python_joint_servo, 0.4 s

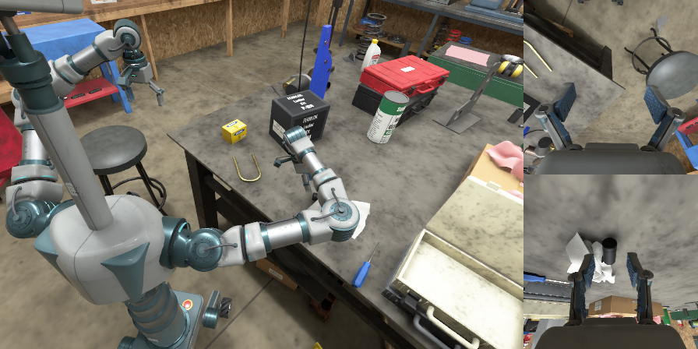R joints 129 73 -115 106 -99 105 -63, 442 -502 987, -1 -39 -92, 100 0 -1, 48. L joints 130 23 -84 75 -62 115 -120, 478 106 1222, 0 0 -100, 0 100 0, 96. Torso joints 282. Base. Camera -266 -382 1728, 69 6 -72, 15 -99 6
right.servo_j([2.244, 1.274, -2.015, 1.845, -1.733, 1.837, -1.092])
right.gripper.move(0.048)
left.servo_j([2.262, 0.402, -1.464, 1.314, -1.090, 2.011, -2.089])
left.gripper.move(0.096)
torso.move(0.282)
base.move(0.000, 0.000, 0.000)

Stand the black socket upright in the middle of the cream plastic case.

right.servo_j([2.216, 1.275, -2.025, 1.846, -1.749, 1.823, -1.032])
